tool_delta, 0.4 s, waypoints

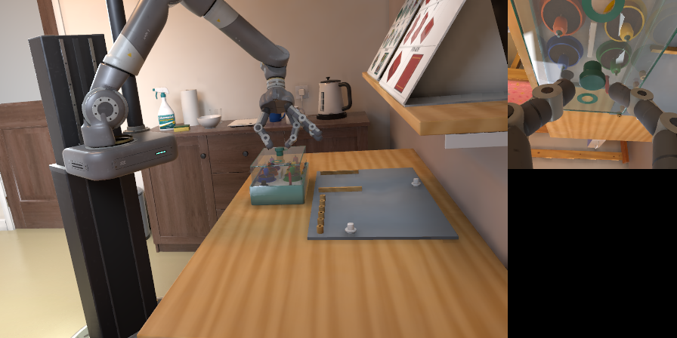R 55 259 1265, -4 90 -43, 99 -1 -13, 35, tips 0 -30 175, 30 125 157, 0 28 178, -30 125 157. Base. Camera 422, -2 26 97, 100 9 0

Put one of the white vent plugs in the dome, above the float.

R450524508498505496486t500505499i500500500m500493499r500500500 B500500500
